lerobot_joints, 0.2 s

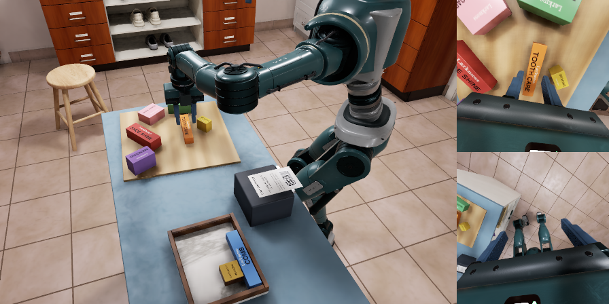R joints 122 31 -93 98 -60 100 -111, 404 -102 1165, 0 0 -100, 0 -100 0, 110. L joints 97 72 -106 109 -91 80 -13, 412 358 916, 0 0 -100, -76 -65 0, 37. Torso joints 393. Base. Camera -123 1100 1560, 35 -67 -65, -88 -47 1
{"right_j1.pos": 122.1, "right_j2.pos": 31.0, "right_j3.pos": -92.5, "right_j4.pos": 98.5, "right_j5.pos": -60.5, "right_j6.pos": 99.6, "right_j7.pos": -110.5, "right_grip.pos": 100, "left_j1.pos": 96.7, "left_j2.pos": 72.3, "left_j3.pos": -106.0, "left_j4.pos": 109.1, "left_j5.pos": -91.2, "left_j6.pos": 80.2, "left_j7.pos": -13.1, "left_grip.pos": 34, "t1.pos": 392.5, "forward.pos": 0.0, "left.pos": 0.0, "turn_left.pos": 0.0}

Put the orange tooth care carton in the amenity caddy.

{"right_j1.pos": 122.2, "right_j2.pos": 31.0, "right_j3.pos": -92.5, "right_j4.pos": 98.5, "right_j5.pos": -60.5, "right_j6.pos": 99.6, "right_j7.pos": -110.5, "right_grip.pos": 100, "left_j1.pos": 95.2, "left_j2.pos": 72.1, "left_j3.pos": -106.5, "left_j4.pos": 108.8, "left_j5.pos": -92.2, "left_j6.pos": 78.5, "left_j7.pos": -12.8, "left_grip.pos": 31, "t1.pos": 392.5, "forward.pos": 0.1, "left.pos": 0.1, "turn_left.pos": 0.0}
